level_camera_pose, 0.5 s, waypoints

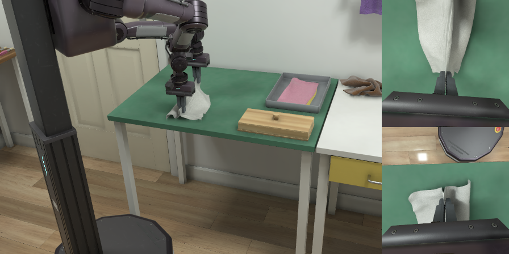R -94 829 1637, 0 100 0, -94 0 34, 2. L -26 778 1808, 0 100 0, -93 0 37, 2. Base. Camera 862, -3 49 87, 100 7 0
R476707659500600500406500534002 L493694702500600500407500537002 B500500500

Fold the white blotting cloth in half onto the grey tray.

R477696658501600499407501536000 L494690702500600500407500538000
